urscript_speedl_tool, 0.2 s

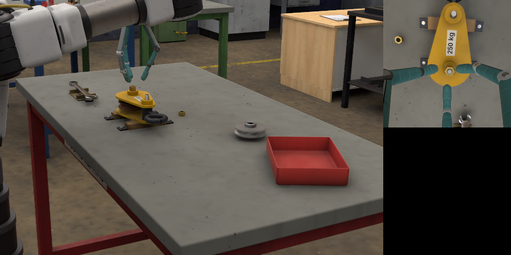R -153 399 1655, 1 100 0, -100 1 -1, 34, tips 0 -24 200, 20 12 200, -20 11 199. Base. Camera 516, 0 31 95, 100 -1 0

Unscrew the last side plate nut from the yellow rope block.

speedl(in_tool([0.003, 0.004, 0.000, 0.01, -0.01, 0.09]), a=5)
rq_move(205)
set_thumb([0.000, 0.000, 0.000])
set_index([0.000, 0.000, 0.000])
set_middle([0.000, 0.000, 0.000])
set_base([0.000, 0.000, 0.00])
